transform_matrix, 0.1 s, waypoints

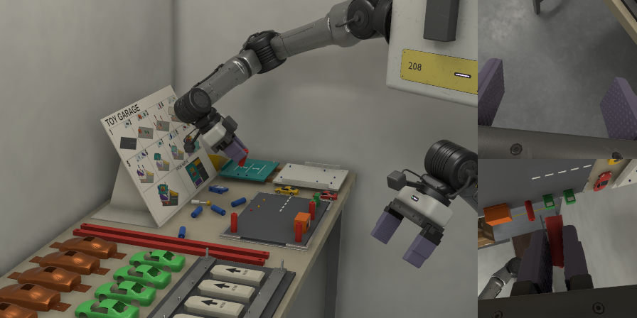R 284 -442 155, -53 45 -72, -74 -65 14, 14. L 465 198 181, 54 -19 -82, -34 -94 0, 94. Base. Camera 1451 893 724, -62 -72 -31, -76 65 2
right matrix: 0.407 -0.743 -0.531 0.284 -0.610 -0.654 0.447 -0.442 -0.679 0.142 -0.720 0.155; gripper: 0.014
left matrix: 0.771 -0.338 0.539 0.465 -0.279 -0.941 -0.191 0.198 0.572 -0.003 -0.820 0.181; gripper: 0.094
base: 0.000 0.000 0.000

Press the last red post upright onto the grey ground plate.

right matrix: 0.370 -0.712 -0.597 0.290 -0.428 -0.701 0.571 -0.412 -0.825 0.044 -0.564 0.162; gripper: 0.000
left matrix: 0.776 -0.337 0.534 0.466 -0.277 -0.942 -0.192 0.198 0.567 0.001 -0.824 0.181
base: 0.000 0.000 0.001
